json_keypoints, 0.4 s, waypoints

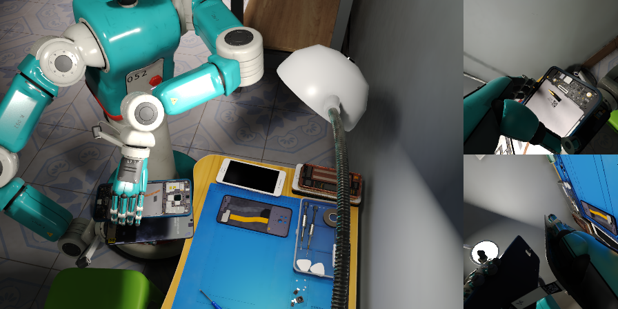R 369 -174 170, 29 37 88, 52 72 -47, 19, tips 37 69 49, 18 95 64, 2 101 67, -12 96 64, -26 82 55. L 349 -187 204, -7 -18 -98, -74 67 -7, 63, tips 17 11 77, 14 -70 80, 2 -66 85, -9 -65 81, -24 -81 57. Camera 756 -271 782, -50 39 -77, 62 79 0
{"right": {"points": [334.5, -218.7, 63.5, 358.6, -188.2, 178.7, 378.8, -160.2, 160.4], "thumb": [36.6, 68.9, 48.6], "index": [17.7, 94.6, 64.1], "middle": [2.4, 101.3, 67.4], "ring": [-11.9, 96.0, 63.9], "little": [-26.2, 82.3, 55.0]}, "left": {"points": [357.1, -166.0, 322.2, 318.4, -159.0, 201.4, 379.7, -215.2, 207.2], "thumb": [17.3, 10.9, 77.0], "index": [13.5, -70.0, 79.9], "middle": [1.9, -66.1, 84.6], "ring": [-9.2, -65.3, 81.2], "little": [-24.4, -80.6, 57.2]}}

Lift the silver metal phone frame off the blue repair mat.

{"right": {"points": [334.5, -218.6, 63.6, 358.5, -188.4, 178.9, 379.0, -160.0, 160.4], "thumb": [36.6, 69.0, 48.6], "index": [17.8, 94.2, 63.9], "middle": [2.5, 101.2, 67.5], "ring": [-11.5, 95.8, 63.9], "little": [-26.2, 81.8, 55.8]}, "left": {"points": [359.0, -167.7, 314.5, 323.6, -163.5, 194.0, 378.4, -213.7, 199.2], "thumb": [11.5, 7.1, 76.8], "index": [13.9, -58.7, 82.3], "middle": [2.7, -57.5, 84.9], "ring": [-8.5, -56.4, 82.5], "little": [-24.5, -79.9, 57.9]}}
